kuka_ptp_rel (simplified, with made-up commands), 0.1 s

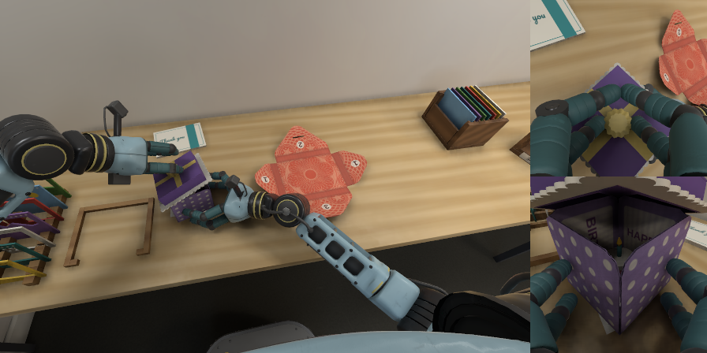R joints 2 15 -34 104 -115 34 -143, 452 73 30, 45 86 -24, 89 -46 0, 85, tips 19 -50 131, 19 51 131, -19 50 131, -19 -50 131. L joints 40 55 -42 122 71 -64 122, 486 113 137, 39 -55 -74, -43 -82 39, 0, tips 19 9 128, 19 -5 127, -19 -20 131, -19 19 132. Torso joints 654. Base. Head -11 54. Camera 124 -13 544, 57 -12 -81, -20 -98 0

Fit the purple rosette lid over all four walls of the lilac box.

R: GRIP(84.0)
L: PTP_REL {A1 0.59, A2 -0.97, A3 -1.62, A4 1.15, A5 -4.02, A6 -1.58, A7 1.36}
